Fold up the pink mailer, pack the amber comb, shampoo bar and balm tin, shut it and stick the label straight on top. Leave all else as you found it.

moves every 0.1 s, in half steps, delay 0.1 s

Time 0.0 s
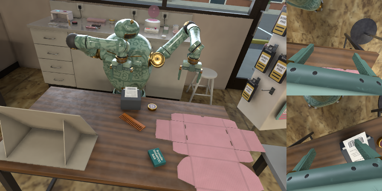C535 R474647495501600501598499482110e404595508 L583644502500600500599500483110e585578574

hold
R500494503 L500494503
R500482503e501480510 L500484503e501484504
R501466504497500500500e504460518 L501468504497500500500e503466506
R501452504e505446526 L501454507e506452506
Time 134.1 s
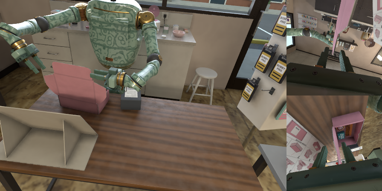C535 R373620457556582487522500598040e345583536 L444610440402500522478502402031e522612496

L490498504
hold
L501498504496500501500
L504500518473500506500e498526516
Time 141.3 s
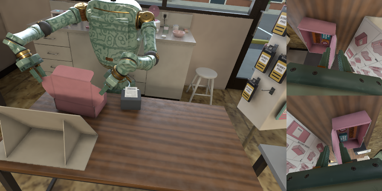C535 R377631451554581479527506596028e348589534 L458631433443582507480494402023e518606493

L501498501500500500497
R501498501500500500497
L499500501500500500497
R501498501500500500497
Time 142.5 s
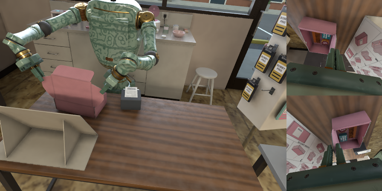C535 R377631451554582479527507596010e348589534 L457631433443582507479494402002e517606492

hold
R500498500500500500497 L501500501499500499506
hold
hold
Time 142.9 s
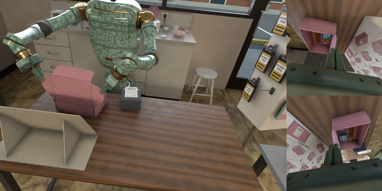C535 R377631451554582479527507596002e348589534 L457631433443582507479494402002e517606492

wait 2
R500498500500500500506
hold
R500498503500504500500 L501500501500496500500
R505500514499524499500 L501500513499478501500
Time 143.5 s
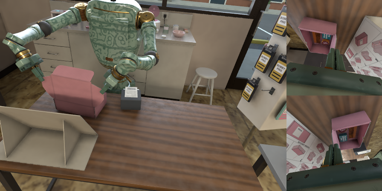C535 R377631451554582479527507596002e349589534 L457631433443582507479494402002e518606493

R509502527500544497500 L502500528500456503500
R515502536499554496500 L503502538501446504500
R517502536499554496500 L500502538501444504500
R520504533497554497500 L496502537500444506500
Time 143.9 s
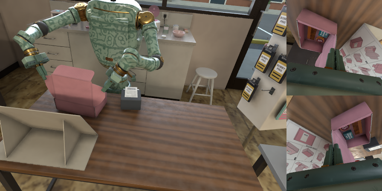C535 R379631456546580462555507583002e338592544 L458632438442581489510493401002e526614499

R520504530496554496500 L493502537498444507500e526542542
R523506530494554494500 L493502537498446507500e513540540
R523506527494552494500 L492504535498446507500e503536535
R525506526494552494500 L488504534497446508500e493536534
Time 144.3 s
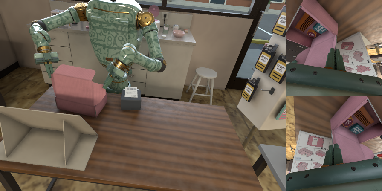C535 R383631462529577444583508555002e331593554 L457632445448578464549492413003e532622507

R526508525492554494500 L488506534496446510506
R528508523492554494500 L486506532494446511500
R528508523490552493500 L486506532494444511500
R526510522487552493500 L485506531493444513500
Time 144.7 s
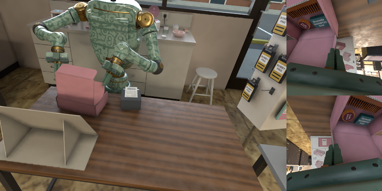C535 R389633467508572431598507519002e332597555 L454634452462573443579493439003e529630515

R526510519485552493500e542546477 L485508531490446515500
R526512519480552491506e550552477 L485512531485448517500
R525516520476548492500 L487514529481450518500
R522522523466538496500 L492522530473460521500
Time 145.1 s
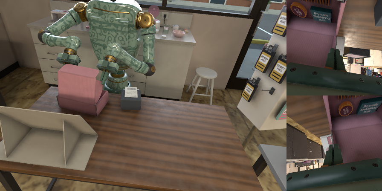C535 R394635471486563424598501482002e340606551 L451636459480564426596498473003e518639524

R516530523459526500500 L498528530463472519500
R511540526450514506500e518550533 L505538528454486516506e563506534
R505544526450506509500e508536534 L508542526452496513500e570496524
R502540523460500510500 L507538519459500509500e556494516
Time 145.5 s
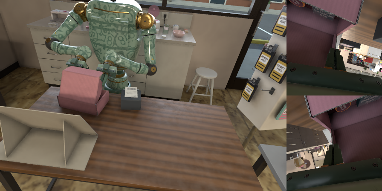C535 R398641476472536411595494468003e347619554 L450642465487538408599506488003e522643534

R500530514474500508500 L505528511469502505500
R497518508487500504500 L504514504
L504506502496500501500
hold
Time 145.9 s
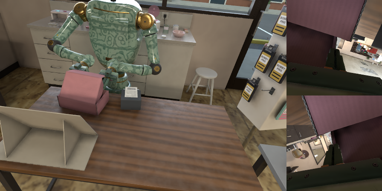C535 R398646479472519406595493470002e348623558 L451647468484519403599507485003e530642536

hold
R500500500500500500500
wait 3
R499498501500500500522
hold
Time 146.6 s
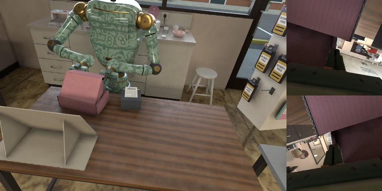C535 R398646479472518406595493471002e348623558 L451647468484519403599507485003e530642536

hold
L500500500
R501500501
R505498523501502499500
